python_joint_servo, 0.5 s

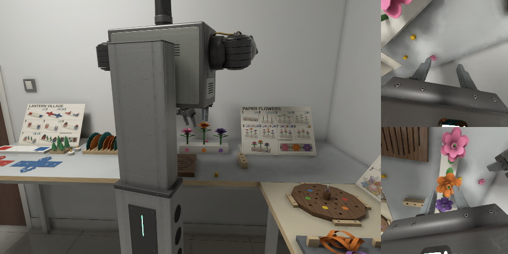R joints 99 4 -113 97 -66 7 57, 482 -36 212, -1 1 -100, 81 59 0, 41. L joints 91 14 -121 86 -45 -11 -48, 607 92 139, 29 -17 -94, 50 87 0, 62. Torso joints 853. Base. Camera -741 -369 474, 92 32 -24, 32 -95 -1
right.servo_j([1.727, 0.064, -1.972, 1.698, -1.150, 0.118, 0.997])
right.gripper.move(0.041)
left.servo_j([1.582, 0.240, -2.105, 1.505, -0.788, -0.190, -0.837])
left.gripper.move(0.062)
torso.move(0.853)
base.move(0.000, 0.000, 0.000)

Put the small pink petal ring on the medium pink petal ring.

right.servo_j([1.714, 0.188, -1.986, 2.124, -1.101, -0.029, 0.966])
right.gripper.move(0.035)
left.servo_j([1.428, -0.020, -2.135, 1.021, -0.728, -0.049, -0.951])
left.gripper.move(0.055)
torso.move(0.854)
